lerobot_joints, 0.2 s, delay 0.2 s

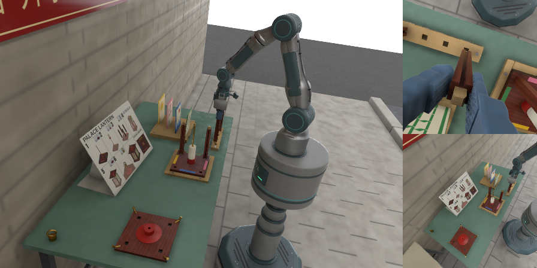R joints 47 17 128 0 35 -24, 310 -300 207, 0 -1 -100, 40 92 0, 21. Torso joints 236. Base. Camera 847 1110 985, -26 -82 -51, -96 24 11
{"j1.pos": 47.0, "j2.pos": 17.0, "j3.pos": 127.5, "j4.pos": -0.1, "j5.pos": 34.9, "j6.pos": -23.6, "grip.pos": 23, "t1.pos": 235.8, "forward.pos": 0.0, "left.pos": 0.0, "turn_left.pos": 0.0}

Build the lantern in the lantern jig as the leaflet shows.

{"j1.pos": 37.5, "j2.pos": 23.6, "j3.pos": 113.5, "j4.pos": -0.3, "j5.pos": 42.2, "j6.pos": -34.7, "grip.pos": 0, "t1.pos": 235.7, "forward.pos": 0.0, "left.pos": 0.0, "turn_left.pos": 0.0}
